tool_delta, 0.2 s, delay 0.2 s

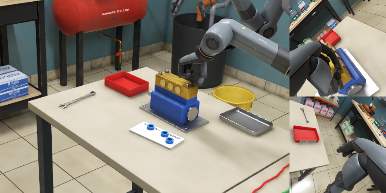R 208 525 1915, 0 100 0, -100 0 3, 96, tips 17 -13 122, 29 106 123, 6 107 125, -18 107 121. L 195 645 1485, 1 100 0, 61 -1 -79, 1, tips 16 -33 107, 25 -56 109, 6 -44 71, -13 -40 63. Base. Camera 787, 2 43 90, 100 -5 0

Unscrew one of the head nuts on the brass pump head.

R500500500 L501504501501501406499t503486494i499514491m500500496r500500496 B500500500
